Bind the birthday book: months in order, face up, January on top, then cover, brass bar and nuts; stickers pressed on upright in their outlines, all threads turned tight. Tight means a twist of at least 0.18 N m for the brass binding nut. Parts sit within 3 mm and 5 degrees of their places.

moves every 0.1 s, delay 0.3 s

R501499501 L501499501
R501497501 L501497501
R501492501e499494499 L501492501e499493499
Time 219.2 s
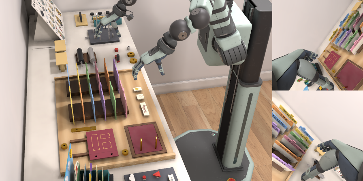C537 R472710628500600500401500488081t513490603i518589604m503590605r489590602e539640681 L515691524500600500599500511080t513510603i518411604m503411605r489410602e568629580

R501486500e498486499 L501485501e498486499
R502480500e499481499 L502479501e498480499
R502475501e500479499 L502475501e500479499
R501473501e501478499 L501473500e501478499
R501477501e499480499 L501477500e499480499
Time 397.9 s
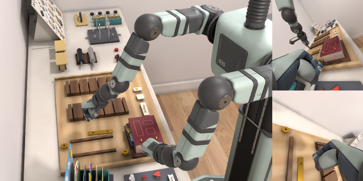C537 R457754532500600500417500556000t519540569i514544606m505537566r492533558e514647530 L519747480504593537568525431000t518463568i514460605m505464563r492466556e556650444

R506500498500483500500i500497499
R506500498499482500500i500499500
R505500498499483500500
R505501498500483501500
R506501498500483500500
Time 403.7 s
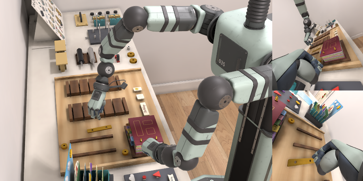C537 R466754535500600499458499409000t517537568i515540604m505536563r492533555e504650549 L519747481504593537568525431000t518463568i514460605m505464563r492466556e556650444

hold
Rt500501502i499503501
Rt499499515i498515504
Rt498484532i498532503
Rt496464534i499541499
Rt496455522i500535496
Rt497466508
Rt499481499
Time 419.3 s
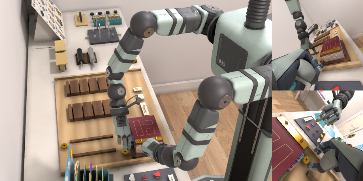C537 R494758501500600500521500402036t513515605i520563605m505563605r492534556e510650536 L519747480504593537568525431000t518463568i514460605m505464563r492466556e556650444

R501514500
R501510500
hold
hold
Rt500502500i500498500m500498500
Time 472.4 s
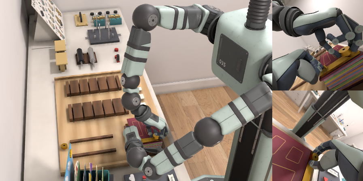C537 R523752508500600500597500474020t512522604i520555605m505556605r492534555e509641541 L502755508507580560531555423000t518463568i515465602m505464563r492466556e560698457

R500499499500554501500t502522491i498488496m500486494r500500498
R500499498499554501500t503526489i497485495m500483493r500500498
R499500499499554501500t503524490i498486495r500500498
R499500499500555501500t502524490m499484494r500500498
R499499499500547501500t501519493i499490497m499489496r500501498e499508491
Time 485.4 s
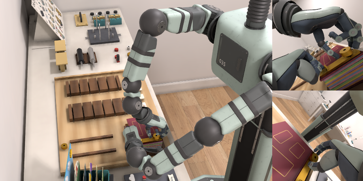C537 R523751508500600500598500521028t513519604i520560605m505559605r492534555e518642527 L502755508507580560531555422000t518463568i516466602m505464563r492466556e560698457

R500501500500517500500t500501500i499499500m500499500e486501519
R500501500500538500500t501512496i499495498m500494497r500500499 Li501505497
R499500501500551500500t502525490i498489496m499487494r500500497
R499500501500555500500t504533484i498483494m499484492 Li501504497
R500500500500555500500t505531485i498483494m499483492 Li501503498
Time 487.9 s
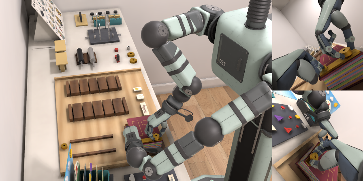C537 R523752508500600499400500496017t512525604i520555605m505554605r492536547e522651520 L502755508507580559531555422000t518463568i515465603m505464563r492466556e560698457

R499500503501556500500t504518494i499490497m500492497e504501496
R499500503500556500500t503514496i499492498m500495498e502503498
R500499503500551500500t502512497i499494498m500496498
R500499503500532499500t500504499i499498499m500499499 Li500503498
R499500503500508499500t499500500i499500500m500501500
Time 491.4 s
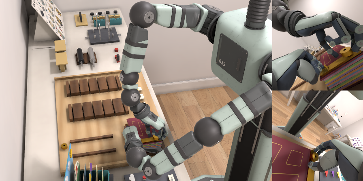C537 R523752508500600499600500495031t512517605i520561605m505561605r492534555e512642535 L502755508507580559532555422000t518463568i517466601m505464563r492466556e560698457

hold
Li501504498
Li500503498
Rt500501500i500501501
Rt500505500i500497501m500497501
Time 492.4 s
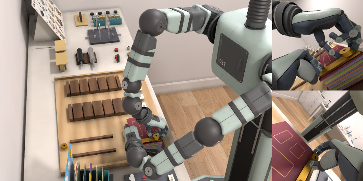C537 R523752508500600500598500521023t513522604i520557605m505558605r492534555e517642528 L502754508507580559531555422000t518463568i516466601m505464563r492466556e560698457

R500500501500550500500t504531485i498485494m499486493
R500500501499555500500t503526488i498488495m499487494r500500498
R500500500499555500500t503525489i498487496m499486494r500500498 Li501505498
R500500499500554500500t502523490r500500498
R499500498500555500500t502522491i498487496r500500498
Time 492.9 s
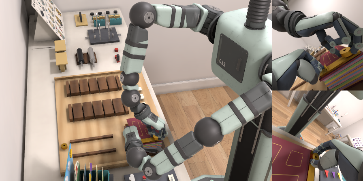C537 R523752508500600500585500447016t513527603i520554605m504556605r492534553e507641546 L502754508507580559531555422000t518463568i516467601m505464563r492466556e560698457

R499500498500555500500t501520492i498488496m501488495r500500498
R498500499500554501500t501518494i499490497m501490496r500500498
R498500499500554501500t500515495i499492498m501492497r500500498e497510503
R498500499500548501500t500514496i499493498r500500498 Li501503498
R498500500500535501500t499512496m499493497r500501498e501507487
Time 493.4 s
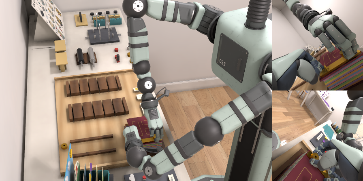C537 R524752508501600500509500400016t514526604i520554605m505556605r492534550e502643562 L502754508507580559531555422000t518463568i516467601m505464563r492466556e560698457

R499500500500527501500t499511497i499494499m499494498 Li500502499
R499501500500525501500i499495499r500501499
R499501500501524501500t500512496i499494498r500501499
R499500500501523501500 Li500502499
R499500500500523501500i499495498
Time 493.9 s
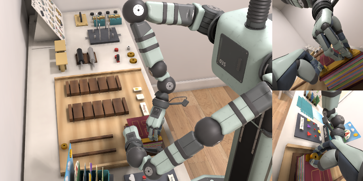C537 R524752508501600499444500417017t513525604i520554605m505556605r492535548e503646553 L502754508507580559531555422000t518463568i516466602m505464563r492466556e560698457

R499500500500523500500t500514496i498494498m500493497 Li499502499
R499500501500523500500t501518494i498493498m500491497 Li499501499
R499500501500528501500t502520493i498492497m500490496
R499499501500537501500t502521493i499491497e528508463
R499499502500545501500e531501466
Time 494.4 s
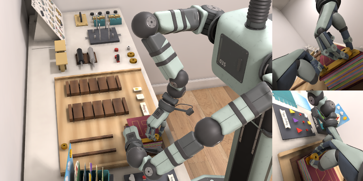C537 R523752507501600500415501447017t512525604i520553605m505555605r492536547e513649531 L502754508507580559531555422000t518463568i515466602m505464563r492466556e560698457

R499500502500550501500t502520493e524499476
R499499503500553500500t502519494i499492498
R500499503500555500500t502517494i499494498m499491496e509501492
R500500504500555500500t502515495m499492497e510499492 Li500503498
R500500504500554500500t501514496i498495499m500493498e502503498 Li500503498
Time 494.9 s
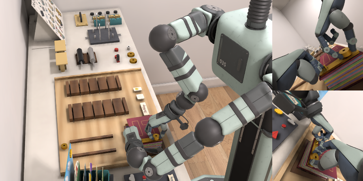C537 R523752507500600500407500537017t512525604i520553605m506555605r492536547e526651516 L503755508507580560531555422000t518463568i515464602m505464563r492466556e560698457

R501499504500550499500t501510497i499496499m500495498e495506503 Li500504498
R501499504500532499500t500503499i500498499m500498499e494504504 Li500503499
R501500504500508499500t499500500i501500500m499500500e499500501
R501500503500479500500t499500500i500501500m500501500e507493496 Li501504498
R501500501500455500500t500501500e510490494 Li501505498
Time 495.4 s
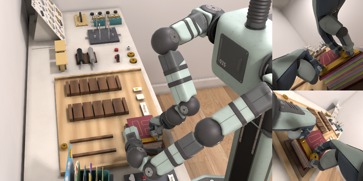C537 R523752508500600499462500593018t513523604i521553605m505555605r492536547e527653515 L502755508507580560531555423000t518463568i515465602m505464563r492466556e560698457

R501500501501445500500t500500499i500501500m500502500e504493498
R501500501501444500500t499499500i500503500m500504500
R501500501500444500500t499495500i500506500m500505500r500499502e496495504
R501499501500446500500t499495500r500498505e486498511
R501500501500450500500t500497500i499504500m500502500r500498506e481499516
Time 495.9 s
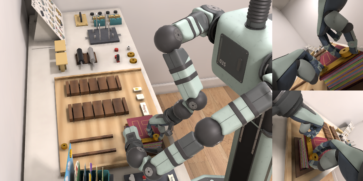C537 R523752508500600500410500543022t513522604i521556605m505558605r492536547e530649513 L502755508507580560531555422000t518463568i516466602m505464563r492466556e560698457

R500500501500455500500r500499505e471500527 Li500503498
R500500500500462500500r500500504
R500500501500470500500 Li500502498
R500499501500475500500e473492539 Li500502499
R500499500500477500500
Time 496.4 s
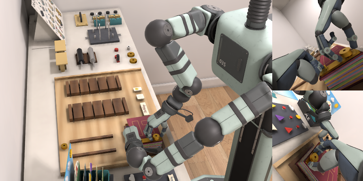C537 R523752508500600500410500457031t513517604i520561605m505561605r492534554e519648524 L502754508507580560531555422000t518463568i516466602m505464563r492466556e560698457

R500500501500477500500
R501500501500476500500 Li500503498
R501499500500475500500e484499543
R500499499500475499500
R500499499500475499500
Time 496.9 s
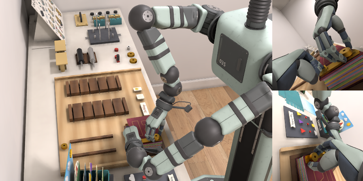C537 R523753508500600500437500422031t513517604i520561605m505561605r492534555e506644545 L502754508507580559531555422000t518463568i516466602m505464563r492466556e560698457

R501499499500471500500 Li500503499
R501500500500459500500
R500500500500449500500 Li501504498
R500499500499446500500
R501500500500445500500
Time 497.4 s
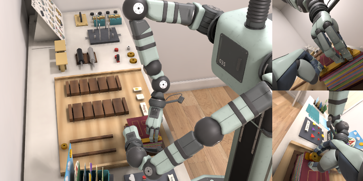C537 R523752508500600501489501401031t513517605i520561605m505561605r492534555e503643560 L502754508507580559531555422000t518463568i516466602m505464563r492466556e560698457

R501500500501445500500 Li501504498
R502499500501445499500
R502499500501445499500
R502500501500446500500
R502500501500446500500
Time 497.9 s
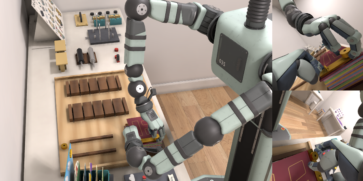C537 R523752508500600500580500440031t513517605i520561605m505561605r492534555e506641548 L502754508507580559531555422000t518463568i516467601m505464563r492466556e560698457

R502499501501453500500
R502499501501473500500
hold
Li502506497
hold
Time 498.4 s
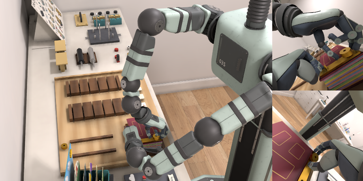C537 R523752508500600500598500521031t513517605i520561605m505561605r492534555e518642527 L502754508507580560531555423000t518463568i516466602m505464563r492466556e560698457

R500500500500500500500
Rt500501500
Rt500504500i500496500m500496500
Rt500505500i500495500m500495500
R500500501500501500500t500505500 Li501504498
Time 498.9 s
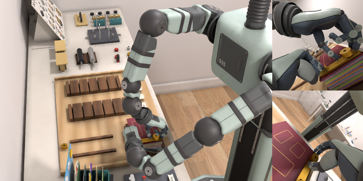C537 R523752508500600500598500521031t513518605i520561605m505561605r492534555e518642527 L502754508507580559531555422000t518463568i516467601m505464563r492466556e560698457

R500500501500502500500t500505500i500495500m500495500
R500500500500517500500t500505499i500498499m500498499e486500519
R500501500500538500500t501515495i499493498m500493497r500500498
R500501501499551500500t503526489i498488496m499488495
R500500501499555500500t504527488i498486496m499488495r500500497
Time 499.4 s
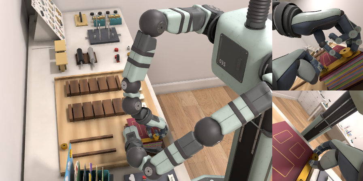C537 R523752508500600500599500511021t513523605i520556605m505557605r492534555e515642530 L502754508507580560531555423000t518463568i516466602m505464563r492466556e560698457

R501500500500555500500t506528487i498485495m499486494 Li501504498
R501500500500554500500i498484494r500500498
R500500499500555500500t505520492i498488496m501490496r500500498 Li500502498
R500500499500555500500t505517494i498490497m501492497r500500498
R500500499500555501500t504513496i498492498m501495498r500500498 Li500502499
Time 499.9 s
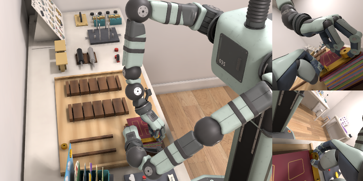C537 R523752508500600500563500422016t511526603i520555605m504555604r492534552e504641554 L502754508507580559531555422000t518463568i516467601m505464563r492466556e560698457

R500500499500554501500t504512496i499493498m500496498r500500498e497510502
R500500499499545501500r500501498 Li500503499
R499500499499534501500t504514495m500495498r500501498e501508487
R499500499500527500500t504518494i498491497m500493498
R500500499500525500500t505525489i498487495m499489496r500501499
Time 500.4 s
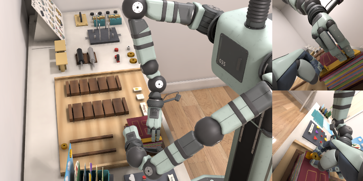C537 R523752508500600500471500404018t512525604i520555605m505555604r492534549e502645559 L502754508507580559531555422000t518463568i516466602m505464563r492466556e560699457

R500500499500525501500t506527488i498486495m499488495
R500500499500524500500t506529488i498484495m499487495
R500500499500523500500t507528488r500501499
R500499499500523500500t508527488i497486495m500488495
R500500499500524500500t508524491i497488496m500490497
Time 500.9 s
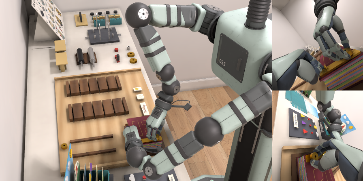C537 R523753508501600500431500428016t510526603i521554604m504554604r492536547e507646543 L502754508507580559531555422000t518463568i516466602m505464563r492466556e560699457

R500500499500529501500t508518494i497491497m500493498
R500499500500538501500t508516495i498493497m500495498
R500500500500546500500t508513496i498494498m500496498e528503469
R499500500500552500500t508511498i499495499m501497499e526498475 Li500502499e501501499
R499500501501554500500t508511497
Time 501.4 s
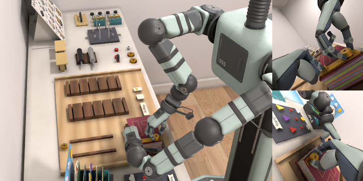C537 R523752508500600499402500480017t511525604i520554605m505554605r492537547e519651523 L502754508507580559531555422000t518463568i516466602m505464563r492466556e560699457

R499500502501556500500t508515495i499493498m500495498e509502492
R500500503501556500500t504515496m500494498e507501494
R501500504500556500500t502512497i499496499e502502498
R501500504500550499500t501509498m500495499
R501500503500530499500t501503499i500499499m500498499
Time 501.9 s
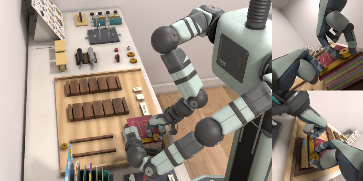C537 R523752507499600500424500565017t515525604i520553605m505555605r492537547e528651514 L502755508507580560531555423000t518463568i515465602m505464563r492466556e560698457

R501500503500506499500t501500500i500500499m499500500
R501500502500477500500t501500500i500501500m500501500
R501499501500454500500t501500500
R501499501500445500500i500501501m500502500e506491497
R500500500500445500500t500498499i500503500m500504500e499495502
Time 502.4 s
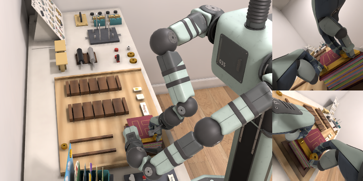C537 R523752508500600500441500580021t515522605i520555605m505556605r492537547e527652515 L502754508507580560531555423000t518463568i516466602m505464563r492466556e559698457

R500500500500445500500t498496499i499506500m500504500r500499503
R500500500500447500500i499506500r500498505e487498511
R500499500500452500500t498497500i500504500r500498506e477501519
R500500501500456500500i500501500r500498506e469502529
R500500501499462500500e466499537
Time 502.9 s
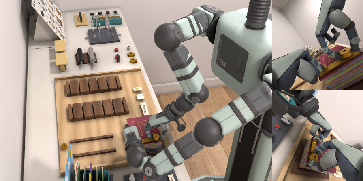C537 R523752508500600500400500500029t514519604i520560605m506560605r492536549e527648516 L502754508507580559532555422000t518463568i515465602m505464563r492466556e560698457

R500500501499471500500
R499499501500476500500t499500500r500500501
R500500501501477500500
R501500500500477500500
R501499500500476500500
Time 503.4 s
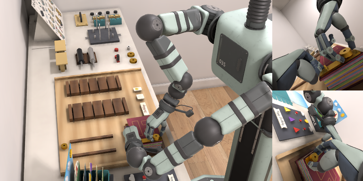C537 R523752508501600500420500440031t513518604i520561605m506561605r492534555e512647533 L502754508507580560532555423000t518463568i516466602m505464563r492466556e559698457

R500499500500475500500e485500543 Li500502499
R500500500500475500500
R500500499500475500500
R500499499500470500500
R501499500500458499500
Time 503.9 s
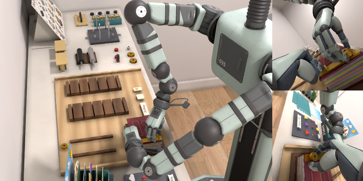C537 R523752508500600501458500409031t513517604i520561605m506561605r492534555e503645555 L502754508507580559532555422000t518463568i516466602m505464563r492466556e560698457

R501500500500449499500 Li500501499
R500500500499446500500
R500499500500444500500e504496483
R502499501500445500500
R502500501500445500500 Li500502499
